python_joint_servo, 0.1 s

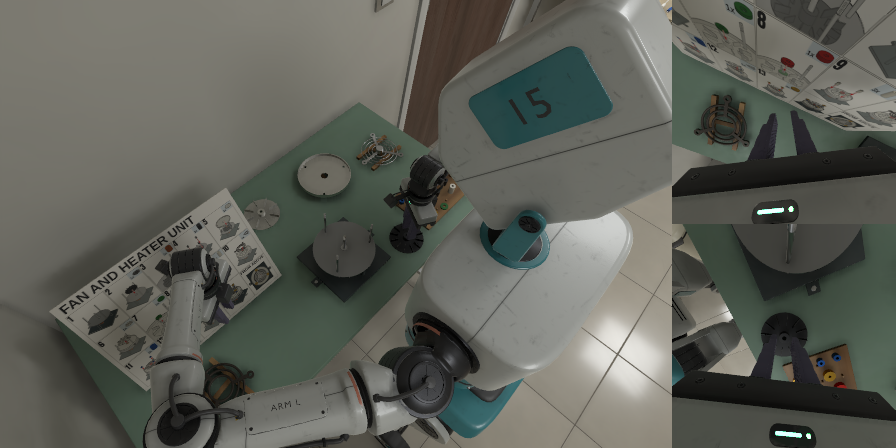R joints 87 43 -107 132 -105 78 31, 304 -146 868, 0 0 -100, 87 -50 0, 26. L joints 107 61 -122 98 -84 73 68, 459 364 910, 0 0 -100, 56 -83 0, 26. Torso joints 391. Camera 59 388 1809, 37 -37 -85, -71 -71 0
right.servo_j([1.511, 0.746, -1.860, 2.298, -1.826, 1.361, 0.536])
right.gripper.move(0.026)
left.servo_j([1.875, 1.073, -2.123, 1.714, -1.464, 1.273, 1.182])
left.gripper.move(0.026)
torso.move(0.391)

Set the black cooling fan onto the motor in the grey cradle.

right.servo_j([1.480, 0.740, -1.880, 2.281, -1.868, 1.343, 0.536])
left.servo_j([1.875, 1.071, -2.123, 1.712, -1.463, 1.273, 1.181])
